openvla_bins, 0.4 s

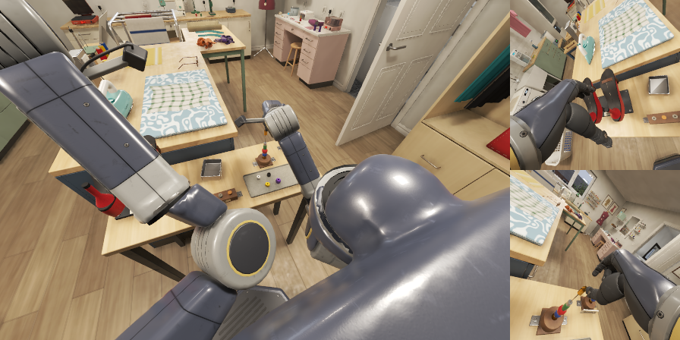R 43 -173 652, -2 24 97, -2 -97 24, 14, tips 15 27 124, 15 68 125, 7 43 69, -10 41 61, -22 39 56. L -284 -55 379, 0 65 76, 63 59 -50, 96, tips 15 12 123, 21 -106 124, 4 -106 125, -13 -107 122, -28 -104 102. Camera 597, 0 -65 -76

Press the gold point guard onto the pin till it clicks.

127 128 127 131 129 128 38 128 128 128 128 128 128 129 128 129 128 127 130 128 128 129 128 128 128 128 128 128 255 128 128 128 128 128 128 128 128 128 128 128 128 128 128 128
